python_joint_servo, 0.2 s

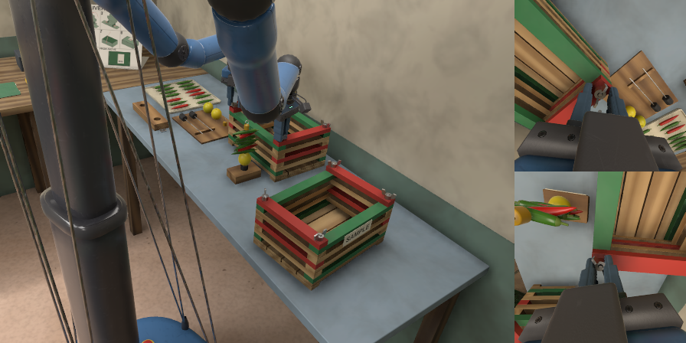R joints -26 31 61 0 -92 -65, 563 19 167, 0 0 -100, 100 2 0, 16. L joints 6 36 53 0 -89 -165, 635 280 169, 0 1 -100, -37 93 1, 27. Torso joints 845. Base. Camera -461 -700 843, 66 52 -55, 65 -76 7
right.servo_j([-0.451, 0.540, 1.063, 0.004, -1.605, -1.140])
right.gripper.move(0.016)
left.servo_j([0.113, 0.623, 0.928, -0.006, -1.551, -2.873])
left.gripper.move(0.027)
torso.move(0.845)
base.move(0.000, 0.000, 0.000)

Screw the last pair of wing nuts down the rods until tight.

right.servo_j([-0.453, 0.553, 1.040, -0.001, -1.600, -0.640])
right.gripper.move(0.001)
left.servo_j([0.114, 0.624, 0.924, -0.006, -1.549, -2.873])
left.gripper.move(0.050)
